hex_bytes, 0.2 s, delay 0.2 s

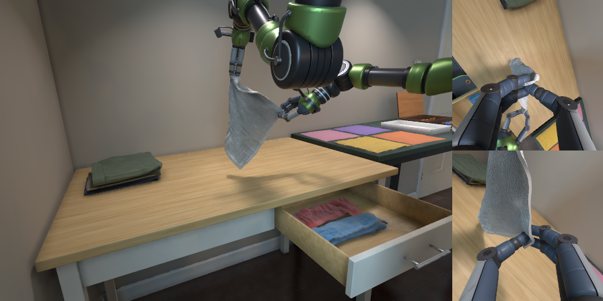R 201 122 943, -65 37 66, 40 -58 71, 0, tips 0 -5 142, 12 7 144, -12 7 144. L 33 -35 913, -18 92 33, 13 -31 94, 0, tips 0 3 141, 12 -4 145, -12 -3 144. Base. Camera 1184, -1 26 97, 100 5 0

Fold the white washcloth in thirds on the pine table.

7ED8EE7A98207936D7FFF8008008008008008008008008007F27EE84079978A7F9FFF80080080080080D801800800800800800800
